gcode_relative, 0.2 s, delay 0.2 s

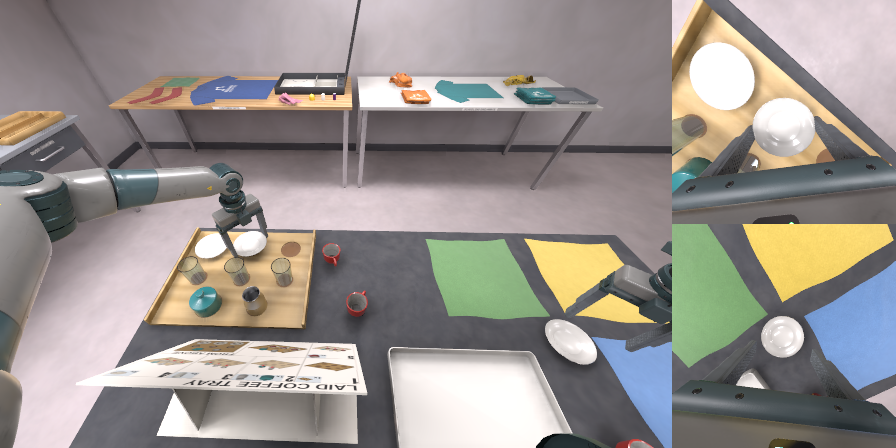R 335 -619 113, 0 0 -100, -70 -71 0, 100. L 690 251 41, 0 1 -100, 69 -73 -1, 106. Base. Camera 145 -15 679, 69 -3 -72, -5 -100 -1

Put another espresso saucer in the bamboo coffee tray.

T2 G91 G1 X-0.1 Y-0.2 Z-5.3 A0.0 B0.0 C0.0 S100.6
